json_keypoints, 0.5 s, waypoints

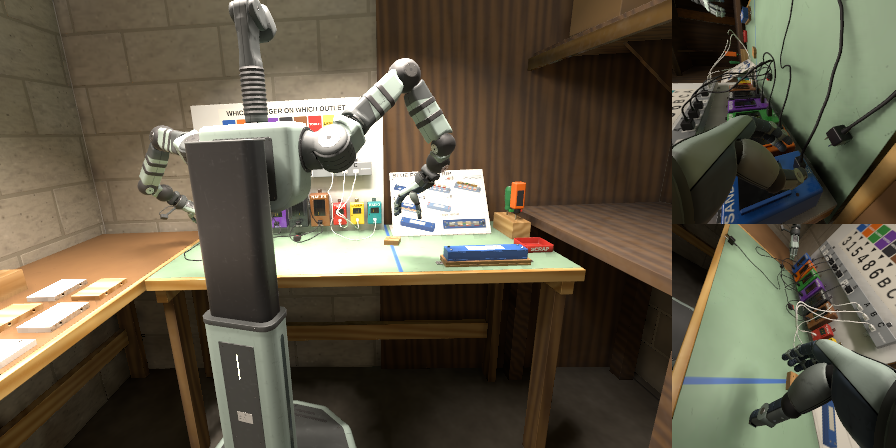R 331 -378 176, 0 0 -100, 43 90 0, 76, tips 13 -5 104, 18 83 105, 3 84 105, -10 84 102. L 401 526 100, 57 16 -80, -26 97 0, 34, tips 13 -16 104, 20 -62 105, 5 -63 105, -8 -34 55. Base. Camera -803 -498 447, 92 30 -25, 30 -95 -5
{"right": {"points": [331.5, -378.6, 295.8, 310.7, -421.5, 175.7, 351.7, -334.6, 176.0], "thumb": [12.5, -5.0, 104.4], "index": [17.6, 83.3, 105.5], "middle": [3.3, 84.1, 105.2], "ring": [-10.5, 83.9, 102.1]}, "left": {"points": [332.4, 507.2, 196.7, 394.1, 552.1, 100.2, 408.2, 499.8, 100.1], "thumb": [12.6, -15.8, 104.1], "index": [20.1, -62.4, 105.5], "middle": [5.4, -62.7, 105.0], "ring": [-7.9, -33.9, 55.3]}, "base": [0.0, 0.0, 0.000]}

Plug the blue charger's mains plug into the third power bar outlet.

{"right": {"points": [332.0, -377.8, 295.9, 311.2, -420.8, 175.8, 352.2, -333.9, 176.0], "thumb": [12.6, -5.0, 104.4], "index": [17.6, 83.3, 105.4], "middle": [3.3, 83.9, 105.2], "ring": [-10.4, 83.8, 102.1]}, "left": {"points": [321.3, 522.5, 200.7, 383.1, 566.9, 104.1, 397.0, 515.0, 104.0], "thumb": [12.7, -16.1, 104.2], "index": [20.0, -61.9, 105.6], "middle": [5.3, -63.0, 104.9], "ring": [-7.9, -33.9, 55.4]}, "base": [0.1, 0.0, 0.000]}
